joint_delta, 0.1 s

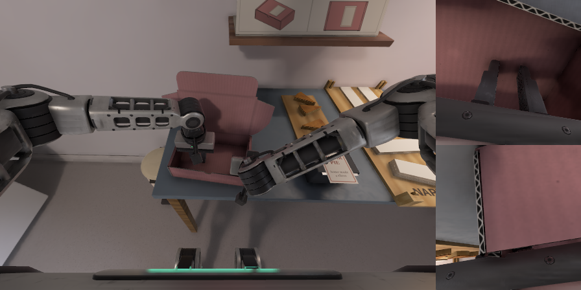R joints 79 24 -124 121 24 -86 125, 394 -102 24, 64 -11 -76, 15 99 -1, 9. L joints 74 25 -99 95 73 -76 70, 411 65 15, 1 0 -100, 7 100 0, 24. Torso joints 405. Base. Head 0 53. Camera 110 0 490, 60 0 -80, 0 -100 0

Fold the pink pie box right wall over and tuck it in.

R500501502503498497500499 L502501501504498499503501 T498 B500500500
